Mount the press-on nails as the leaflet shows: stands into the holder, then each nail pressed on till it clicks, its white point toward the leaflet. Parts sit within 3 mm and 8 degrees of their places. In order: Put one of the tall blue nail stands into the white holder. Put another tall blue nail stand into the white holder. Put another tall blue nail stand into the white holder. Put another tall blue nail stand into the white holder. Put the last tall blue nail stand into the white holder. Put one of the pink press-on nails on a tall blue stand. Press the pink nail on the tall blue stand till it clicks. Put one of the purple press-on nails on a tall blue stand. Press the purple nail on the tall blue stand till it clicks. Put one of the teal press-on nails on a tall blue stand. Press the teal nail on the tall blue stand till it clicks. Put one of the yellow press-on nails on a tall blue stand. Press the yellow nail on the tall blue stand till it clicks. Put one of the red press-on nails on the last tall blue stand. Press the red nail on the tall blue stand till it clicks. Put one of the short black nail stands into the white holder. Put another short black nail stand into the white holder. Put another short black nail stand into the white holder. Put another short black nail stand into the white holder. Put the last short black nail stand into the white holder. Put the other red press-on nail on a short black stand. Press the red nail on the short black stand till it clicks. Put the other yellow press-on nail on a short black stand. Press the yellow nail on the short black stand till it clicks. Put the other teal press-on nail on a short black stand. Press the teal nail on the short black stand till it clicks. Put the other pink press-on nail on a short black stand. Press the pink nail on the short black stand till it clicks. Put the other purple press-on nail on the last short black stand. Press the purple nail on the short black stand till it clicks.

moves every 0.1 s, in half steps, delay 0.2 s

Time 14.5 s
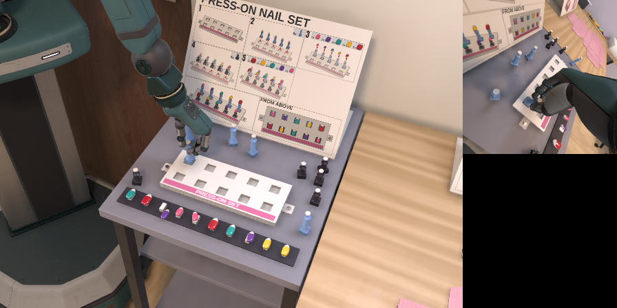C546 R480693446476597509591526468007t515536625i524559626m506557626e429555459

R500504500
hold
hold
hold
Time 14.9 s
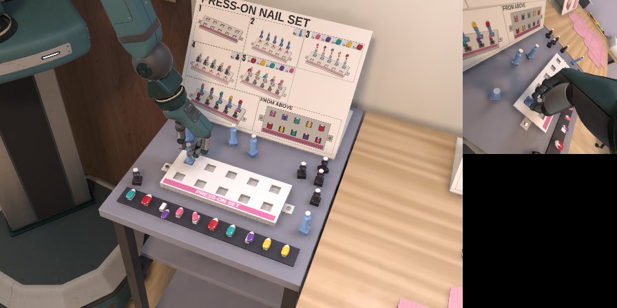C546 R480694446476597509591526468007t515536625i524559626m506557626e430556458

R500498500t500502499i500499499m500499499
Rt501500500i500499500m500499500
R500496500t500498500i500502500m500502500
R500494500t500496500i500505500m500505500
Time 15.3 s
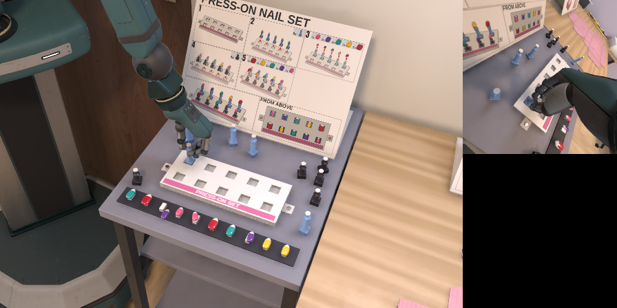C546 R480694446476597509591526468007t515536625i524559625m506557626e430556458

R498484499t499489500i500511500m500511500
R499472502500498500500t500488500i500511500m500512500
R499468507499494502500t500491500i500507500
R500470513497486503500t500496500
